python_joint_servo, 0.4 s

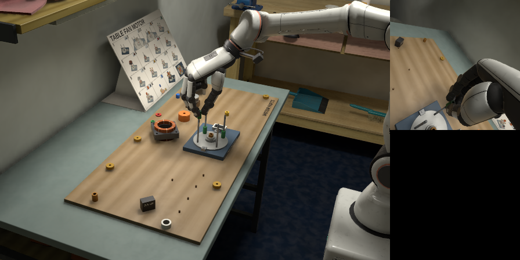R joints 13 4 102 21 59 -79, 628 -11 150, 5 3 -100, 84 54 5, 2, tips 21 56 176, 34 81 178, 9 78 178, -15 61 79, -31 60 72. Torso joints 335. Base. Camera 213 1103 766, 31 -81 -50, -92 -38 4
arm.servo_j([0.233, 0.063, 1.779, 0.367, 1.026, -1.387])
arm.gripper.move(0.002)
arm.move_thumb(0.021, 0.056, 0.176)
arm.move_index(0.034, 0.081, 0.178)
arm.move_middle(0.009, 0.078, 0.178)
arm.move_ring(-0.015, 0.061, 0.079)
arm.move_little(-0.031, 0.060, 0.072)
torso.move(0.335)
base.move(0.000, 0.000, 0.000)

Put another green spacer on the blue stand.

arm.servo_j([0.235, 0.071, 1.797, 0.395, 1.005, -1.405])
arm.gripper.move(0.000)
arm.move_thumb(0.022, 0.065, 0.173)
arm.move_index(0.033, 0.076, 0.176)
arm.move_middle(0.008, 0.074, 0.176)
arm.move_ring(-0.015, 0.062, 0.079)
arm.move_little(-0.031, 0.060, 0.073)
base.move(0.000, 0.000, -0.001)
